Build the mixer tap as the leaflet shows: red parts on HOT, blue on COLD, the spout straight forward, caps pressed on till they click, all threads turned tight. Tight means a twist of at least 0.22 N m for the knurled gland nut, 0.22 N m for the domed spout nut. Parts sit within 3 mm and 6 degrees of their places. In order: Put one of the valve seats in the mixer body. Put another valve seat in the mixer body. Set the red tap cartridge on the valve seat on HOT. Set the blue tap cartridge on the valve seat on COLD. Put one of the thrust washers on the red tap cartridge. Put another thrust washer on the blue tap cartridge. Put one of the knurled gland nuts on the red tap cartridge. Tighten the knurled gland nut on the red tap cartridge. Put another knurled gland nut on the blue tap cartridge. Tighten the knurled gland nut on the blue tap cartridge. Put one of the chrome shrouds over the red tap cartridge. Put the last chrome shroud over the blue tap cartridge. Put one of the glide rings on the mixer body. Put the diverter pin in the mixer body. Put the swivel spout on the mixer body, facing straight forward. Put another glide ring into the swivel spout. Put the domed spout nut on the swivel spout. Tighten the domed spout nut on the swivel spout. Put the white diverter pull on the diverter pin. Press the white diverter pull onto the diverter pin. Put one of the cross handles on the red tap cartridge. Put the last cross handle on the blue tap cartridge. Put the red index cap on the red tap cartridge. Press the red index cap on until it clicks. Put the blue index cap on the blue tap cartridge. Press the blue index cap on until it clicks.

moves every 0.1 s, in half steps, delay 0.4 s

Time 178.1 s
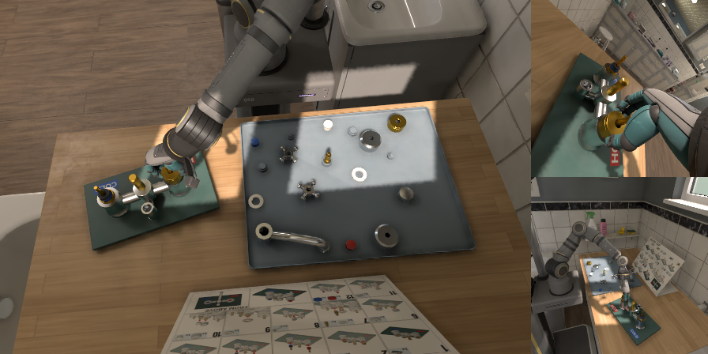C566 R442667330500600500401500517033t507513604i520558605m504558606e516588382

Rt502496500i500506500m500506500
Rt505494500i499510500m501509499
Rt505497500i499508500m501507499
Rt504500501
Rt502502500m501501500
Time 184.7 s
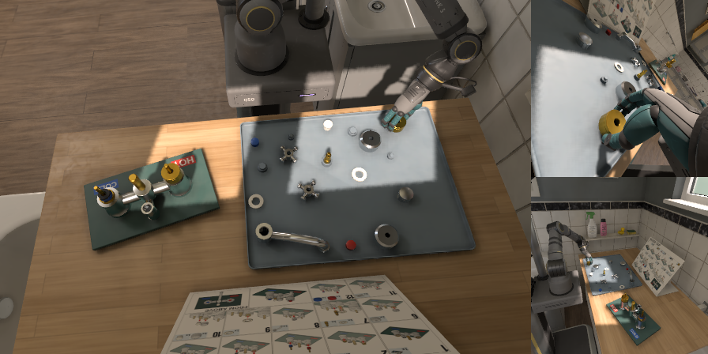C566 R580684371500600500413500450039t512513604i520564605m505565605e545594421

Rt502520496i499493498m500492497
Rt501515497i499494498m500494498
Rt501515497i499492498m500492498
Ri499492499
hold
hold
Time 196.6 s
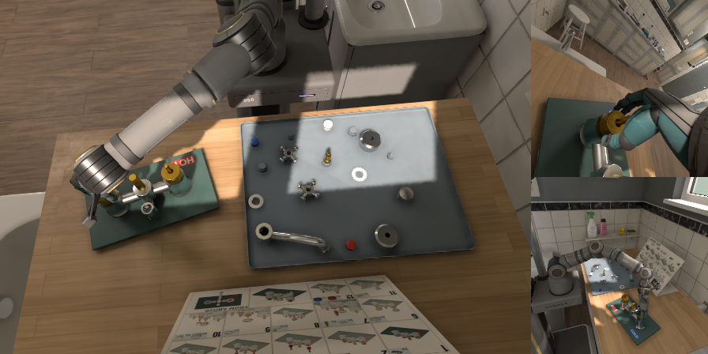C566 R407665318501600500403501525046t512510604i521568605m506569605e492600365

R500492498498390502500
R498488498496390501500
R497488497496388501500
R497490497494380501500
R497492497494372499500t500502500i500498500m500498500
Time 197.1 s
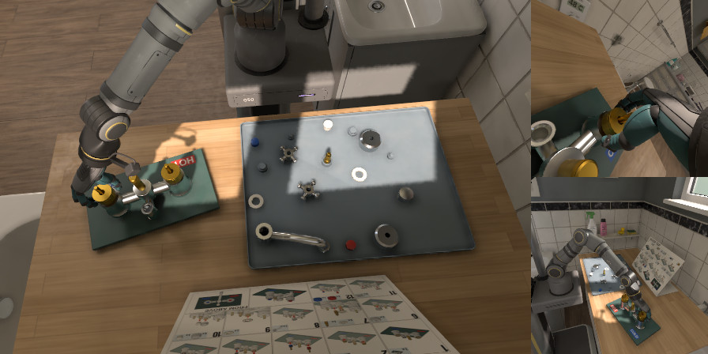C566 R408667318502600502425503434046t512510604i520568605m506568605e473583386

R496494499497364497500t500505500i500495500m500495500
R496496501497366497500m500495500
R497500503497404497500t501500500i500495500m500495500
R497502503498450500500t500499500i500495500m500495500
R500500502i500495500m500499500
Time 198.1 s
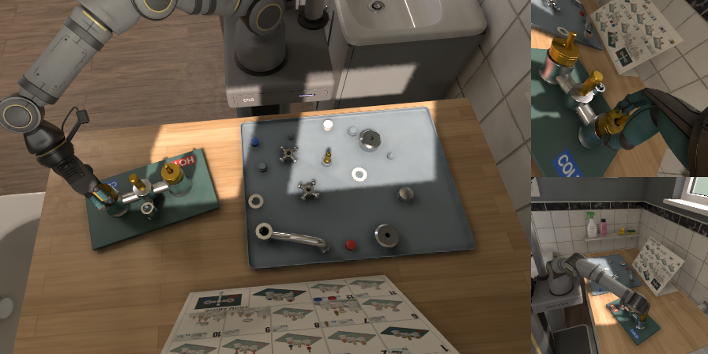C566 R407666318500600500557500418039t513511605i521562606m506563606e444602392

R500498498500622500500t501516497m500491498
R500500500500634500500
R500500502502630500500i499492499
R500502502502622500500
R502502500502614502500
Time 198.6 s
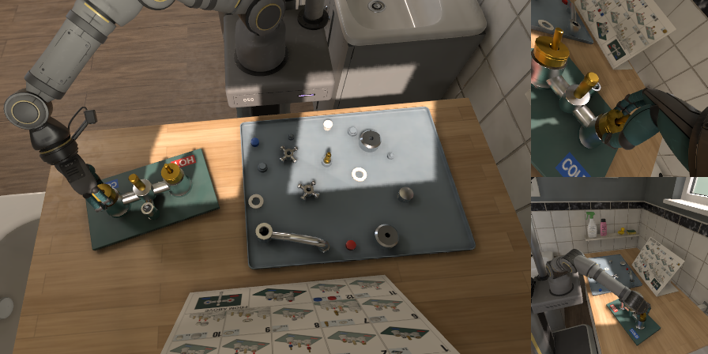C566 R407666318500600500527500404035t513514604i521561605m505562605e450591396

R502502500500608502500e621502417
R502502500502608502500
R500502500502616500500
R500500500503624503500
R502498498503608505500
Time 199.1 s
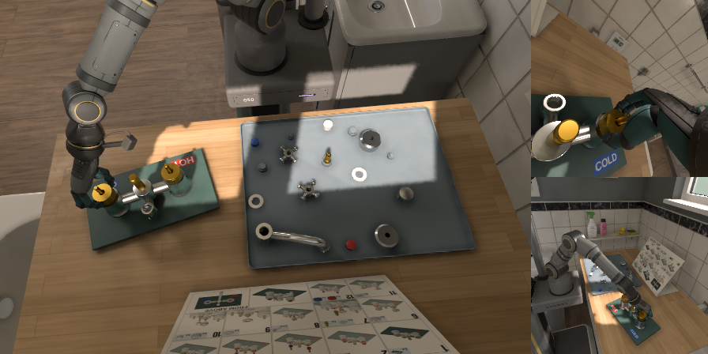C566 R407666318501600501436501423035t512515604i521562605m505562605e473582387

R503498497503582505500
R502500498503558503500
R502500498504548501500
R502500498502546500500
R502500498502548500500t502514498i498492498m500492498
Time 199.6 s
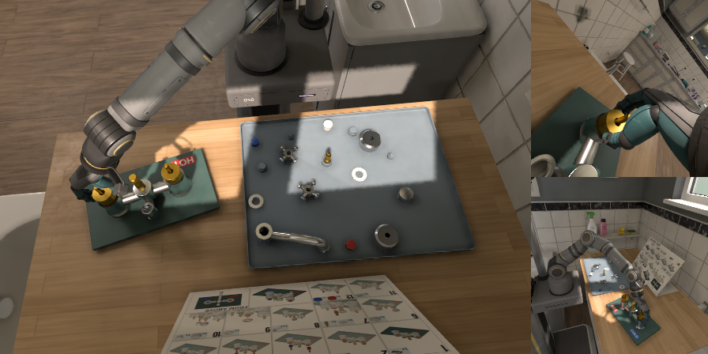C566 R407666318501600499400501498035t513514604i521561606m505562605e492597367

R500500498500566500500t501506499i499497499m500497499
R500498498500590500500t500499500i500501500m500501500
R500500498500588500500t500499500
R502500500502556498500t500498500i500502500m500501500
R502500502500502498500t500497500i500502500m500501500
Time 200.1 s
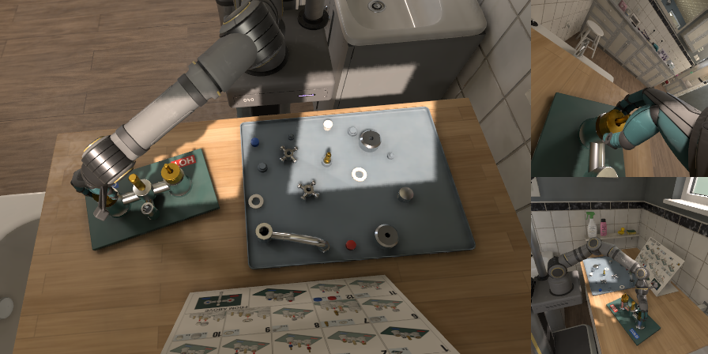C566 R407666318500600500407500537035t512514604i520562606m505562606e490607362

R502500500500444498500t500495500i500504500m500503500
R502500500500404500500t500497500m500503499
R502500502500380500500t501499500i500503500
R502500502500368500500i500502500
R502502502500364500500
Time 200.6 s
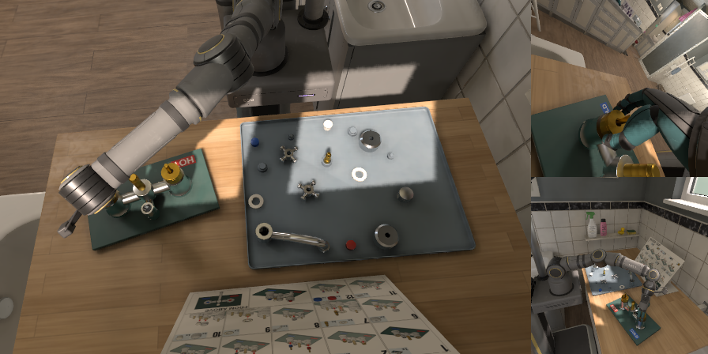C566 R407666318500600500428500569041t512512604i521564606m505566606e482614360

R502502502498366500500i499501500
R502500502498376502500i499500500
R500496500498384502500
R500492498497390503500
R498490498496390501500
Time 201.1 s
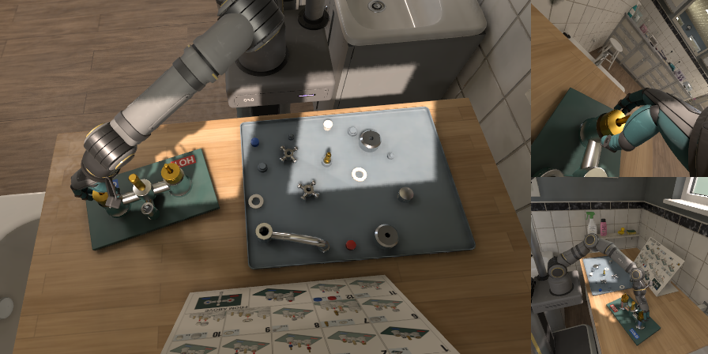C566 R407666318502600501401502483046t513510604i521568606m505568605e488591373

R498488498496388501500
R497490497496378499500
R497492497496370499500t500504500i500497500m500497500
R496494499494364499500t500506500i500495500m500495500
R498496502495374497500
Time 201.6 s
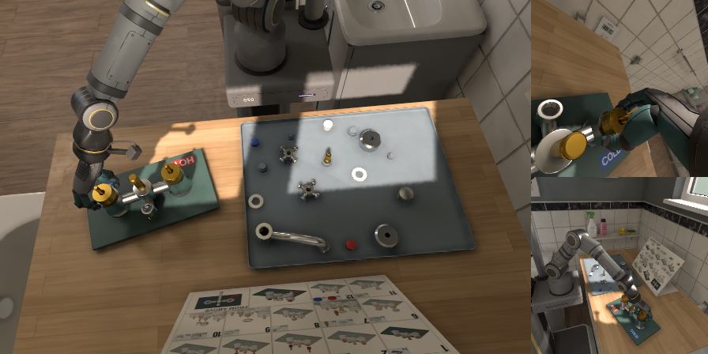C566 R408667319501600502450502413046t513510604i520568606m505568605e464583393

R497500503497414497500t500499500i500494500m500495500
Ri500494500m500496500
Rt500501500i500499500m500501500
Rt500508499i500496499m500498499
Rt501515498i499494498m500495498
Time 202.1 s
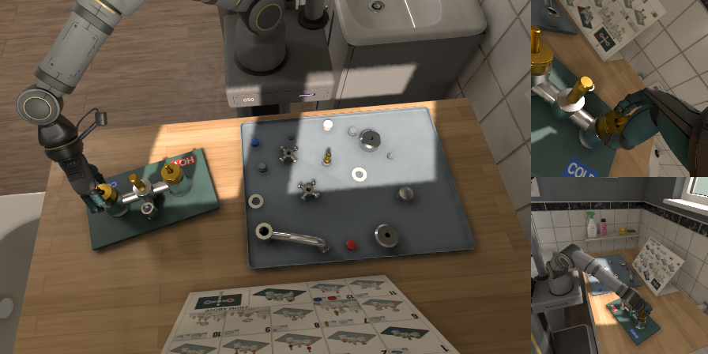C566 R407665318500600500542500409039t513513604i520564606m505564605e445599394

R500500500500510502500t501517497i499491498m500492498
R500498498500550502500
R500498498502594500500i499490498m500492498
R500500500502624500500t501516497
R502500500500630500500t501514498i499491499m499493499
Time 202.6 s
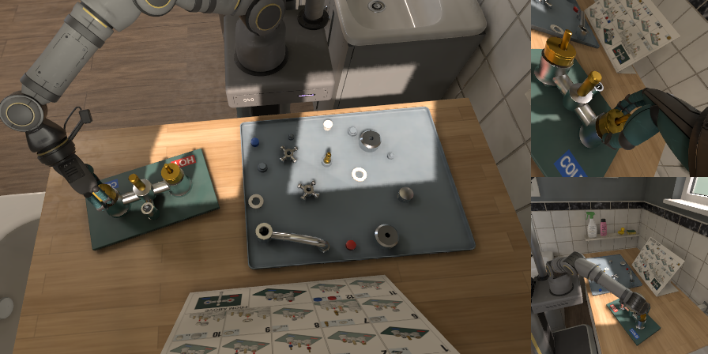C566 R407666318501600500551500414036t513515604i520563605m505563605e444600393

R500500502500624502500t501516497
R500502502500616500500
R500504500502610500500t502516497i499491498m500492498
R500504500502608500500
R500502500502610502500e628540396
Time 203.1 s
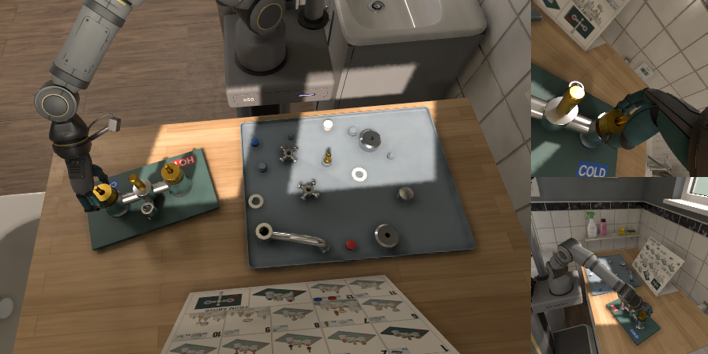C566 R407666318501600501477501403035t512514604i520562605m505562605e460584395

R500500500503620503500
R500498498503628503500
R500498498505634505500
R500498498503634505500t501512498i499494499m500495499
R500498498503632503500t500504500i500499500m500499500
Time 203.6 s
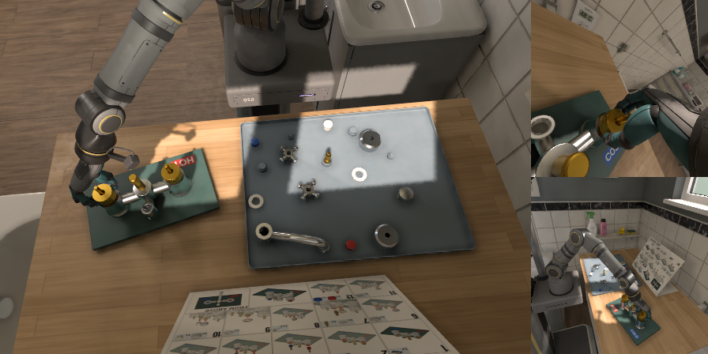C566 R407666319503600499411502454035t513515604i521562605m505562605e485587376

R500500498504622501500t501500500i500501500m500501500
R502500500504586501500t501499500i500502500m500501500
R503502503504540499500t501498500i500503500m500501500
R504502501502476498500t501498500i500504500m500502500
R502502500502424498500t501497500i500504500m500503499
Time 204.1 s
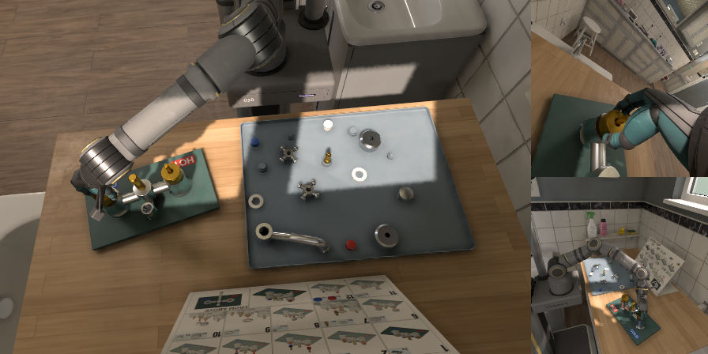C566 R407665318500600498414501551036t512513604i521562605m506563605e485611361

R502500500500388500500
R503500503500372500500t500499500i500502500m500502500
R503502503500366500500
R504504501500364500500t500501500i499501500
R502502500500372502500
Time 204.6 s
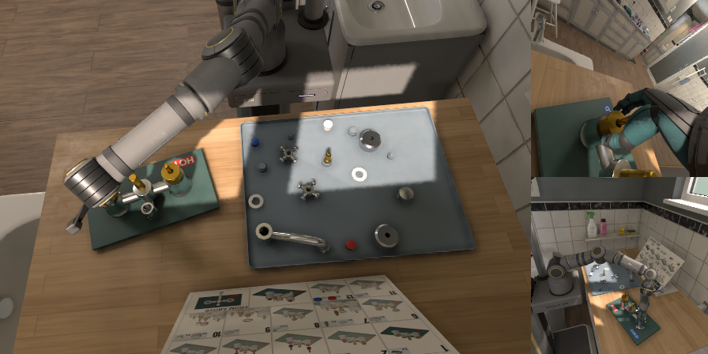C566 R407666318501600499418501558042t513511604i521566605m506566605e485612361

R500498498498382502500
R500494498498390502500
R498492498498392502500
R498490498498392502500
R498490498496384501500
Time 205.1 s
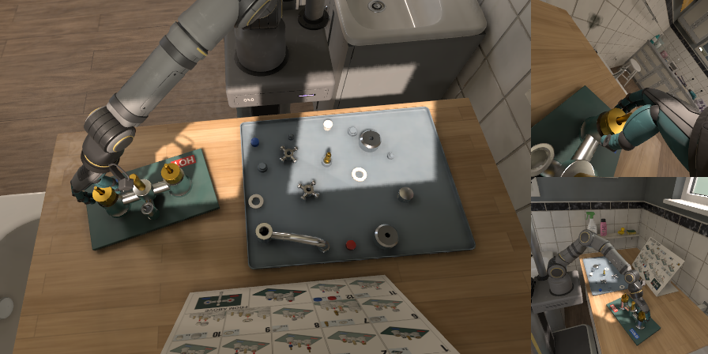C566 R407667319502600501411502455045t513510604i520568605m506568605e481585380

R498490498496376499500t500501500i500499500m500499500
R497492497497368497500t500505500i500495500m500495500
R496494499497364497500
R496498501497392497500t499505500i500495500m500495500
R497500503497438497500t499500500i500495500m500495500
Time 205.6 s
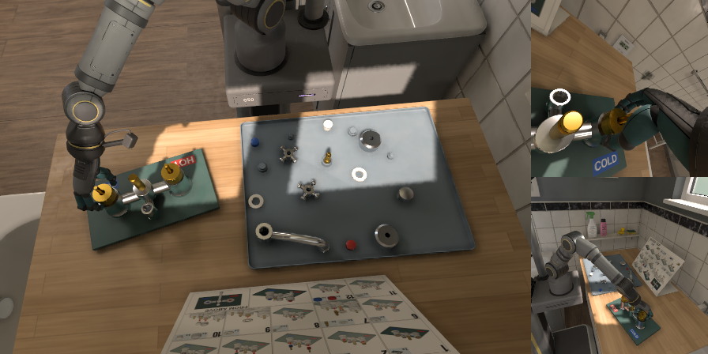C566 R408667319500600502474502403045t513510604i520568605m506568605e457586396

Rt499501500i500499500m500499500
R500500502500494500500t500507499i500497499m500497499
Rt500514498i499494499m500494498
Rt501517497i499491499m500492498
R500500500500528500500m500492498
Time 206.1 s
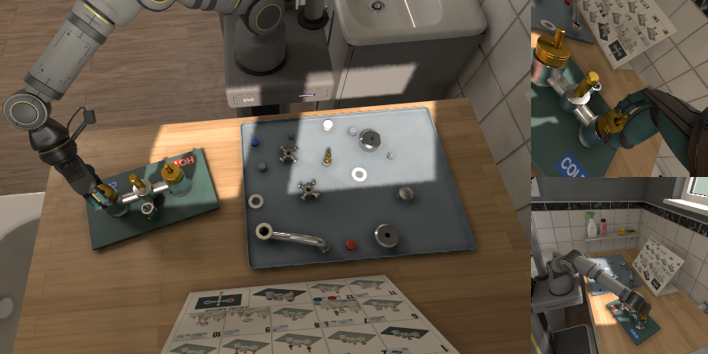C566 R407666318500600500549500413038t513513605i520563606m506563606e445600393

R500500498500574500500t500516497i499490498m500490497
R502500500500612500500
R502500500502630500500
R500502502502628500500t502517497
R500502502502620500500
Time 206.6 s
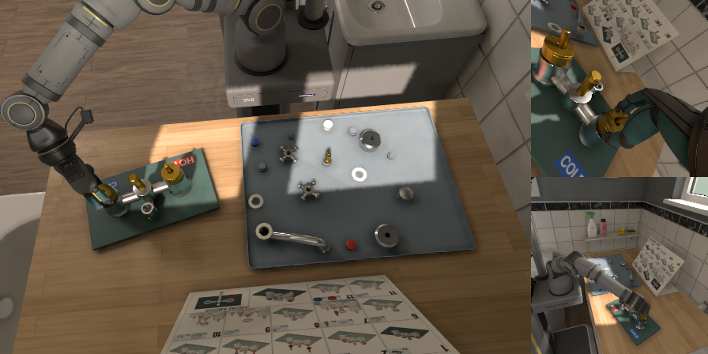C566 R407666318500600500542500409035t514515605i520563606m506563605e447596395

R500504502500612502500
R502504500500608502500
R502502500500606500500
R500502500502610500500e622554396
R500502500503620503500
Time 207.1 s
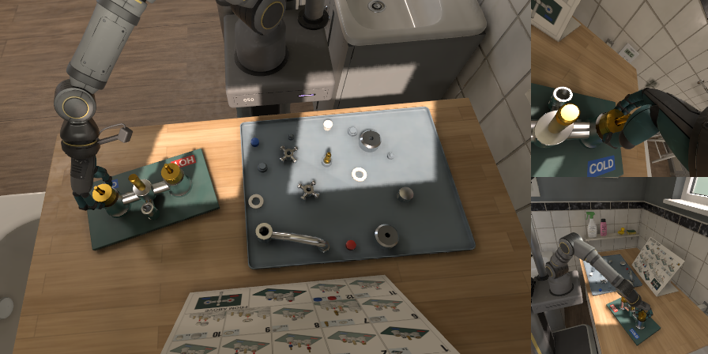C566 R407666318501600501451501413035t513515605i520562605m506562605e467582391

R500500498505630503500
R501498496505636505500
R501500496503634503500t500509498i499496499m499496499
R501500496503626503500t501501500i500501500m500501500
R502500498504608501500t502500500i500502500
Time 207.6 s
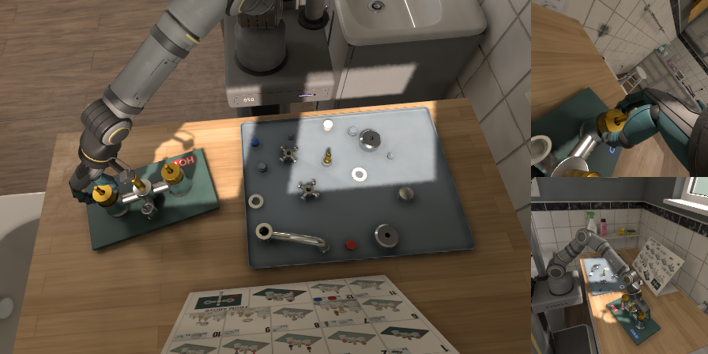C566 R407666319503600499404502471035t514514605i520562605m506562605e487589374

R504502501504570501500t502499500i500503500m501501500
R504502501502520500500t501499500i500503500m500501500
R504502501502460498500t501498500i500503500m500502500
R502500500500414498500t501497500i500503500m500503499
R502500500500384500500m500503499
